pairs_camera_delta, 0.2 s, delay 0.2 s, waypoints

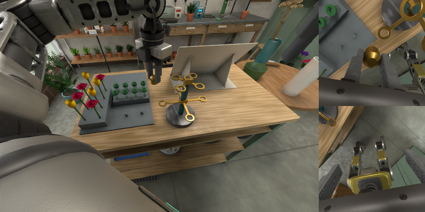R 227 -49 128, 0 67 74, 87 37 -33, 110. L -19 -106 421, 0 67 74, 73 51 -46, 28. Base. Head 30 48. Camera 484, 0 -67 -74

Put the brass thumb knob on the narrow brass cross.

R: position x=+0 y=+1 z=+0 | L: position x=+60 y=-33 z=-37 rotation rx=+0.2 ry=-11.6 rz=-13.2 grip=-28 | base forward=+0 left=+0 turn_left=+0.1 | head pan=-0.4 tilt=+0.0
